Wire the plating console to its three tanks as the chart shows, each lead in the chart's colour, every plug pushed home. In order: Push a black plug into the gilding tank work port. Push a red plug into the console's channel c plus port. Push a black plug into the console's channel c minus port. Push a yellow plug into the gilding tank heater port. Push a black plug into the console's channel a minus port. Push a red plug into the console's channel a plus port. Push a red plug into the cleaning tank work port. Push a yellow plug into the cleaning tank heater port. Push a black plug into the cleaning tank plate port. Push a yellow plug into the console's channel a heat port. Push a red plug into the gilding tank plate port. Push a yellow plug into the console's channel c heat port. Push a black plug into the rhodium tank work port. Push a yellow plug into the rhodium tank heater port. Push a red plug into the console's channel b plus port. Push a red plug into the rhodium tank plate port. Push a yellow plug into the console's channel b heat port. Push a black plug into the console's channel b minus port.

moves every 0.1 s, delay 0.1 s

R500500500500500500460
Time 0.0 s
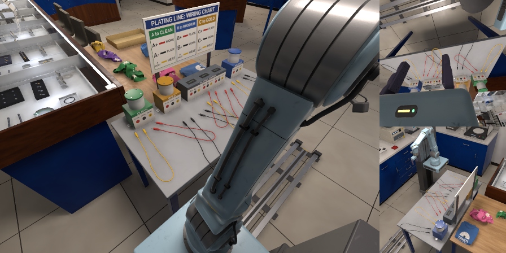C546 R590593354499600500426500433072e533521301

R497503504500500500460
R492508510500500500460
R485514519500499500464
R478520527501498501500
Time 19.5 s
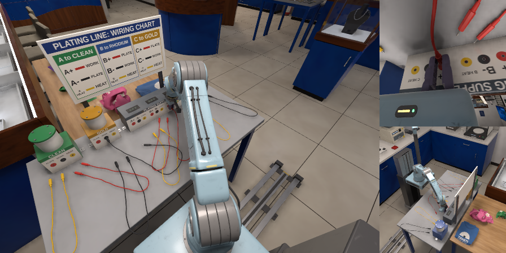C546 R467668448482597519425499434011e498573375

R496499505
R495499506
R494499507
R494499507
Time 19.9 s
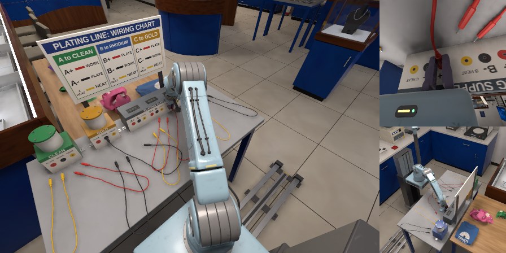C546 R466668449482597518425499434010e497574376

hold
hold
R498499502
R499499501502499501510
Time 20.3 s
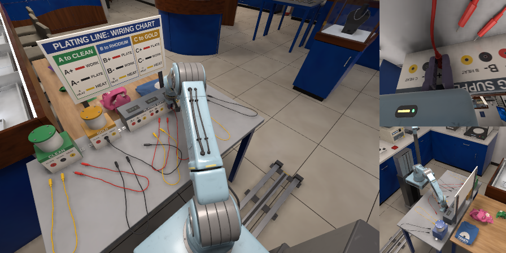C546 R465668449482597518425499434011e496575376

R500499500501499501508
hold
hold
R500499499
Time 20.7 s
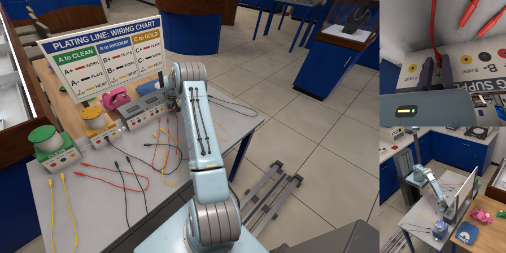C546 R466668449481596519425499433019e497574375

R503494496
R504488490499500499500
R502484477499498499500
R496483466499495500503
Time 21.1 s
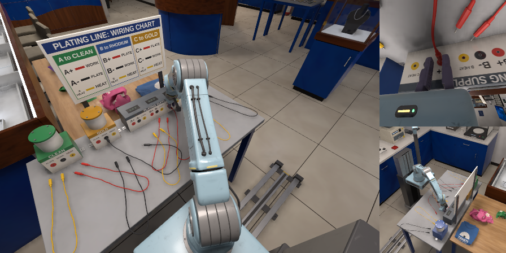C546 R467663444482597518426499433019e498567372

R491488458500491500500
R486495457500487500500
R484498459500484500500
R485498460500483500500
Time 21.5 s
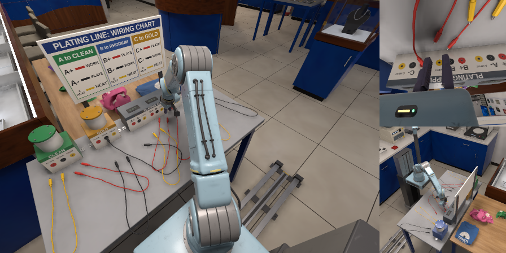C546 R462660425478596515440499420022e500556364

R485499462500483501500
R486499464500483501500
R487499465499484500500
R486499464500484500500
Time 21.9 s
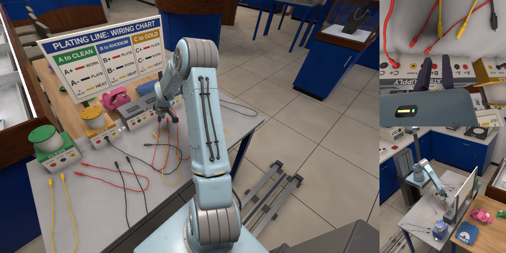C546 R456659408475596509462499407022e502551360

R486499463500483500500
R485499461500483501500
R483502459500484501500
R483507461500486500500
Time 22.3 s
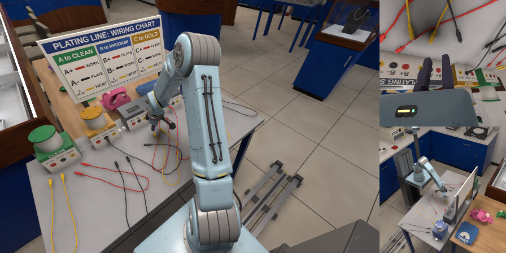C546 R450659391472596503487499401022e501547356

R486516472500491500500
R490523485499495500500
R494522495
R498515500
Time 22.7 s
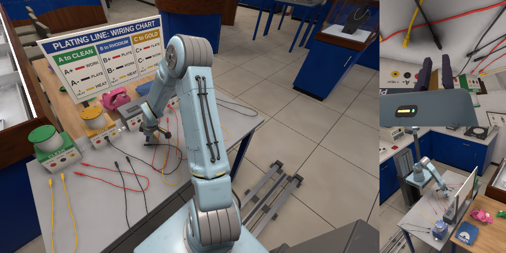C546 R445667383473596500496499400022e496551358

R500507501
hold
hold
hold
R498505501501498500500
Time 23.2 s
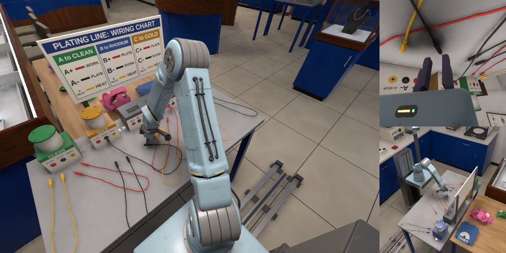C546 R445669383473596500496499400022e496552359

R497511501501495500500
R496514501501495500500
R496514501501496500500
R496513501500497499500
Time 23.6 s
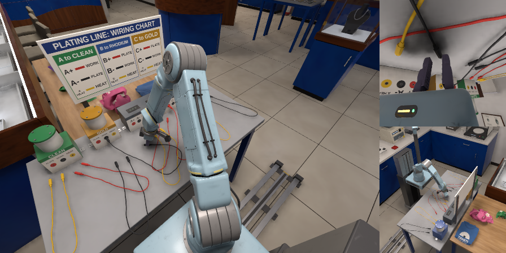C546 R443675384472596499503500400022e493556363

R497511501
R498508501500500500500
R499505501
hold
